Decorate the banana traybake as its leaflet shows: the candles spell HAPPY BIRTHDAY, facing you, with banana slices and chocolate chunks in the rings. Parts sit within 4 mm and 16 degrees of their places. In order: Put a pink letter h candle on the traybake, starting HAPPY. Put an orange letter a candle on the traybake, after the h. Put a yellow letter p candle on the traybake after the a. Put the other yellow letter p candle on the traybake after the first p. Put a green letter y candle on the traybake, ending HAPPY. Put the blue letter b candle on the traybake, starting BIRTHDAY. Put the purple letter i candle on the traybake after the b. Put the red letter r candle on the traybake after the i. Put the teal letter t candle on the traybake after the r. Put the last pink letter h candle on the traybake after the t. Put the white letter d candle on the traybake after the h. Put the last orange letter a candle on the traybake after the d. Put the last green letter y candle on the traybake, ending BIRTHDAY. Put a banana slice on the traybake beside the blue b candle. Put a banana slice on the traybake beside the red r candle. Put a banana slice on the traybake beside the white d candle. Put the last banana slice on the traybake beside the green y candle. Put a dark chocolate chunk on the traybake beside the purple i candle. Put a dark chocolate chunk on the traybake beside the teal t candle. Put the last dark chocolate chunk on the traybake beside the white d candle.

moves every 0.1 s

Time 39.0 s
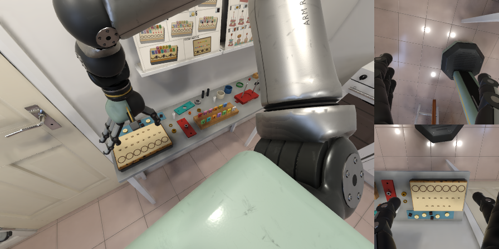C551 R459585316501600500418500443111t500434645i523598633m500563647r477598633e529494337 L375599240501600500580499560126t500576645i523426647m500426647r477426647e379503169 E463551

R529499532501509500500t500508499m500490499
R531501534501511500500t500506499m500489499e532502503
R530501534500512500500t500506500m500489500e533498498
R530501533500512500500t500507500m500489500e531503500
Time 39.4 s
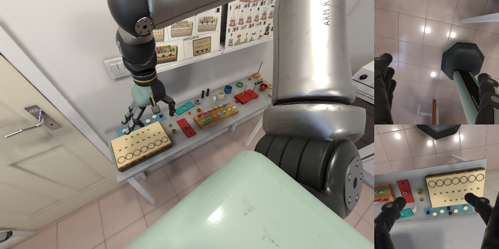C551 R471585331500600500410500457090t500443645i523598633m500550646r477598633e544495338 L375599240501600500580499560126t500576645i523426647m500426647r477426647e379503169 E463551

R530501533501513500500t500508500m500489500e529508504
R531503534501515500500t500509500m500489500e528511504
R530504534501516500500t500509500m500489500
R530505534501517500500t500509500m500488500
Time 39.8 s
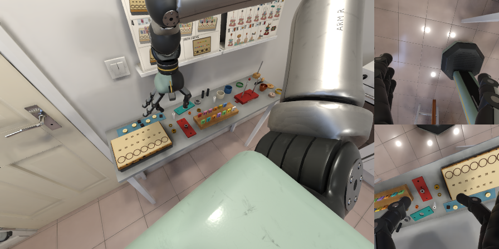C551 R484586346500600500402500478068t500451645i523598633m500537646r477598633e557500340 L375599240501600500580499560126t500576645i523426647m500426647r477426647e379503169 E463551

R530505533501518500500t500509500m500488500
R530506532501519500500t500509500m500488500e521512502
R530506533501520501500t500509500m500488500e520512501
R529508532501521501500t500510500m500495500e518513501
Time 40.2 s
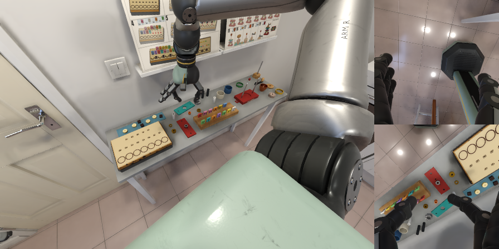C551 R496589360499600501400499507044t500461645i523598633m500523647r477598633e568506341 L375599240501600500580499560126t500576645i523426647m500426647r477426647e379503169 E463551

R529510532501521500500t500511500m500495500
R529511532501521500500t500512500m500497500
R528513532501520501500t500512499
R527515531501520501500t500504499
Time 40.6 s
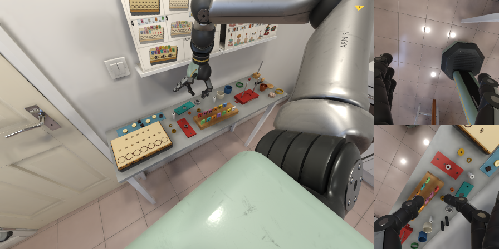C551 R507594373499600502406498535030t500471645i523598633m500519647r477598633e575513341 L375599240501600500580499560126t500576645i523426647m500426647r477426647e378503169 E463551

R528517530501520500500t500508497i500503497m500487495r500503497e508513502
R527518529501518500500t500502500i500505496m500499500r500505496
R525521528501517501500t500504501m500502501
R524524526501516501500
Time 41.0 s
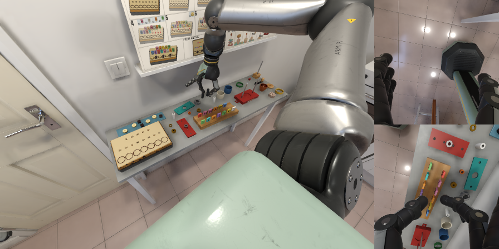C551 R520603388498600503422497563019t500478644i523600632m500515646r477600632e579520342 L375599240501600500580499560126t500576645i523426647m500426647r477426647e378503169 E463551

R523527525501515500500t500501500m500499500
R521530523501514500500t500509497i500499500m500486495r500499500
R518534520501513501500t500502500i500501498m500501500r500501498e502522506
R515537516501511501500i500503498r500503498e502525506
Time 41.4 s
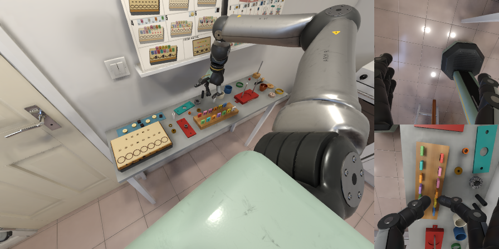C551 R529617399498600503438496578009t500483644i523599633m500509644r477599633e580528345 L375599240501600500580499560126t500576645i523426647m500426647r477426647e378503169 E463551

R513539513501510501500i500504496r500504496e499526507
R509538510501509501500e498523506
R506536505501507501500e498521505
R504530502501506500500e498518504
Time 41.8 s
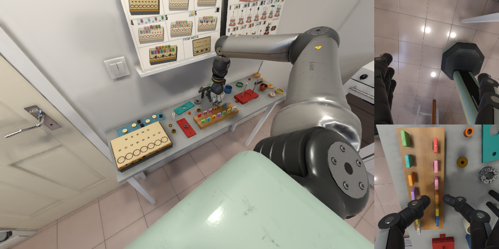C551 R533634403498600504449496586018t500481645i523602629m500517646r477602629e580538347 L375599240501600500580499560126t500576645i523426647m500426647r477426647e378503169 E463551

R502520500501504500500e497512503
R500511500e498508502
R500503499
hold
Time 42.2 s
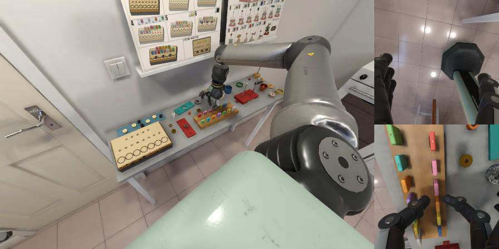C551 R534640404498600504452495588018t500481645i523603629m500517646r477603629e579542348 L375599240501600500580499560126t500576645i523426647m500426647r477426647e378503169 E463551

hold
R500499499500501500500
hold
R500501499
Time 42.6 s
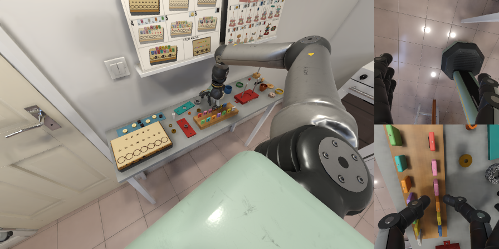C551 R533640404498600504453495588018t500481645i523603629m500517646r477603629e579542348 L375599240501600500580499560126t500576645i523426647m500426647r477426647e378503169 E463551

R498512498
R496522498t500502500m500499500
R497523498t500505500m500496500
R499519499t500505500
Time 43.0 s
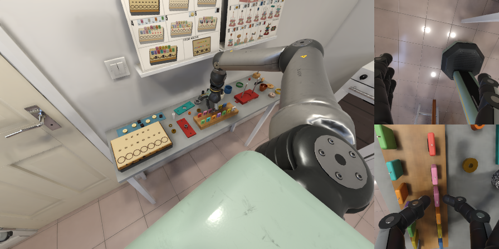C551 R532648404498600504453495588016t500482645i523603629m500516646r477603629e577544349 L375599240501600500580499560126t500576645i523426647m500426647r477426647e378503169 E463551

R501510499t500505500m500496500
Rt500505500m500496500
Rt500505500m500496500
Rt500505500m500496500
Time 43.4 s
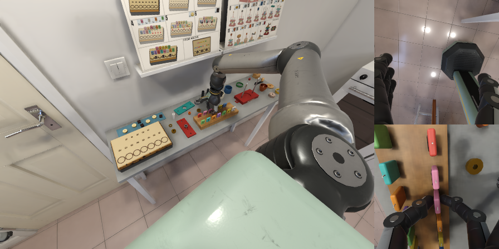C551 R532651404498600504453495588006t500488645i523603629m500512647r477603629e577546349 L375599240501600500580499560126t500576645i523426647m500426647r477426647e378503169 E463551

Rt500501499m500498499
Rt500511494i500498502m500482491r500498502
Rt500520489i500496504m500468481r500496504
R500498498t500526484i500494505m500462474r500494505
